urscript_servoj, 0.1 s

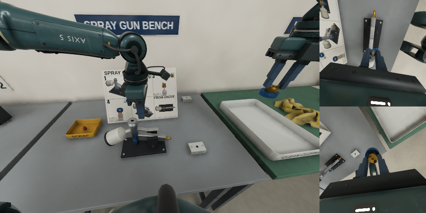R joints 131 56 -104 88 -67 111 -134, 440 -335 316, 0 1 -100, -22 -98 -1, 28. L joints 130 27 -114 105 -57 78 161, 406 85 209, 1 -1 -100, -100 -6 -1, 16. Torso joints 362. Base. Camera 116 5 455, 80 4 -60, 5 -100 0
servoj([2.2814, 0.9691, -1.8086, 1.5285, -1.1768, 1.9329, -2.3330]) # right
rq_move(191) # right
servoj([2.2698, 0.4726, -1.9910, 1.8362, -0.9922, 1.3624, 2.8065]) # left
rq_move(217) # left
set_torso([0.362])
set_base([0.000, 0.000, 0.0000])

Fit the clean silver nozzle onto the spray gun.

servoj([2.2804, 0.9707, -1.8091, 1.5312, -1.1782, 1.9311, -2.3326]) # right
rq_move(255) # right
servoj([2.3221, 0.5491, -2.0296, 1.8540, -0.9733, 1.4006, 2.8278]) # left
rq_move(254) # left
set_torso([0.364])
